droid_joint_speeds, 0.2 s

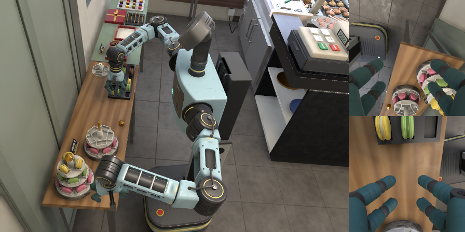R joints 56 82 -68 127 -98 78 57, 371 -291 112, 3 10 -99, -98 22 -1, 29, tips 19 -23 131, 19 23 131, -19 22 131, -19 -22 131. L joints 108 86 -99 109 -76 92 30, 411 373 241, 2 -21 -98, 99 11 0, 63, tips 19 40 131, 19 -40 131, -19 -40 131, -19 40 131. Torso joints 692. Base. Camera 378 896 1203, -19 -66 -73, -98 16 11

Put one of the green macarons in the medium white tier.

[-0.21, 0.40, -0.10, -0.14, -0.11, -0.25, -0.54, 0.74, 0.000, 0.000, 0.000, 0.000, 0.000, 0.000, 0.000, 0.000, 0.000, 0.000, 0.000, 0.000, 0.00, 0.00, 0.00, 0.00, 0.00, 0.00, 0.00, 0.43, 0.000, 0.000, 0.000, 0.000, 0.000, 0.000, 0.000, 0.000, 0.000, 0.000, 0.000, 0.000, 0.000, 0.000, 0.000, 0.00]
